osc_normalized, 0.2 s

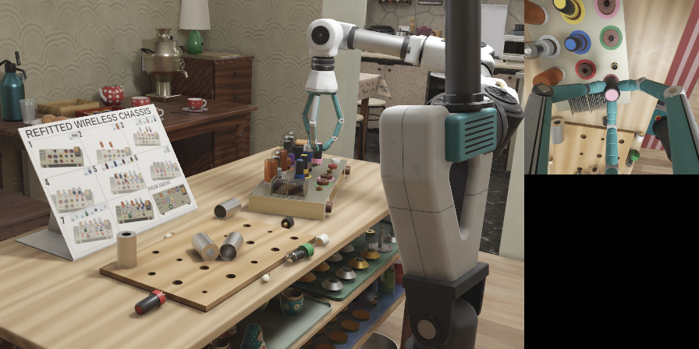R 569 -384 171, 0 1 -100, -98 18 1, 17, tips 0 -15 198, 13 8 199, -13 8 198. Base. Camera -380 898 548, 64 -72 -28, -74 -67 3

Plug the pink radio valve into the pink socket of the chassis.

[0.124, -0.293, 0.000, 0.000, 0.000, 0.000, 0.81, 0.000, 0.000, 0.000, 0.000, 0.000, 0.000, 0.000, 0.000, 0.000, 0.000, 0.000, 0.000]
